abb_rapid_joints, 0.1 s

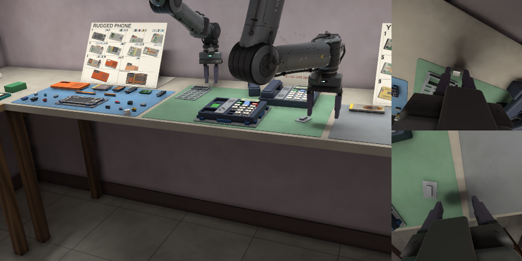R joints -22 -12 25 116 -34 -92 6, 272 -310 40, 0 0 -100, 0 -100 0, 71. L joints 48 -1 -3 21 -11 -75 27, 611 214 21, -12 -2 -99, 23 -97 -1, 30. Torso joints 516. Base. Camera -986 -480 494, 83 41 -38, 42 -91 -6
T_ROB_R: MoveAbsJ [-21.8,-12.3,25.1,116.2,-34.0,-91.6,5.9], vmax, fine, tool0;
T_ROB_R: g_MoveTo 71.0;
T_ROB_L: MoveAbsJ [48.1,-0.6,-2.5,20.6,-11.5,-75.3,26.5], vmax, fine, tool0;
T_ROB_L: g_MoveTo 29.9;
Set_torso [515.8];
Set_base [0.0,0.0,0.0];

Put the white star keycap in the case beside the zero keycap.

T_ROB_L: MoveAbsJ [47.9,-0.6,-2.6,20.9,-11.6,-75.4,26.6], vmax, fine, tool0;
T_ROB_L: g_MoveTo 13.0;
Set_base [-0.1,0.1,0.0];
